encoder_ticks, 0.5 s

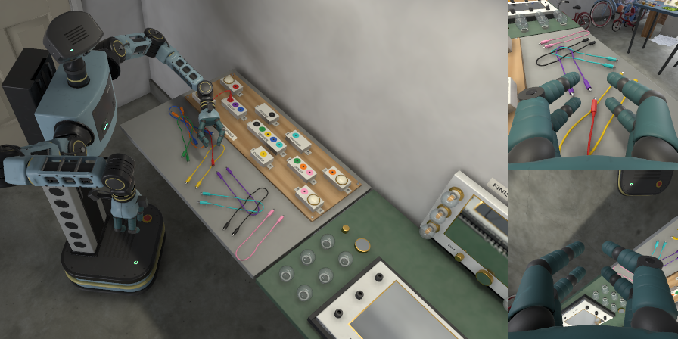R joints 24 133 -12 102 -48 97 91, 322 -458 389, 0 0 -100, 0 100 0, 20, tips 19 -18 131, 19 18 131, -19 18 131, -19 -18 131. L joints 32 63 -57 104 137 -35 4, 465 108 99, 26 -91 -33, -96 -27 1, 32, tips 19 24 131, 19 -24 131, -19 -24 131, -19 24 131. Torso joints 686. Base. Camera 626 -1105 1500, 1 62 -79, 99 8 7
2320,3562,1913,3205,1503,3156,3079,20,19,-18,131,19,18,131,-19,18,131,-19,-18,131,2415,2761,1395,3236,3612,1648,2091,32,19,24,131,19,-24,131,-19,-24,131,-19,24,131,686,0,0,2048

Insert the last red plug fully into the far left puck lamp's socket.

2320,3563,1914,3205,1503,3156,3079,20,19,-18,131,19,19,131,-19,19,131,-19,-19,131,2357,2689,1434,3127,3674,1555,1953,32,19,24,131,19,-24,131,-19,-24,132,-19,24,132,686,0,0,2048
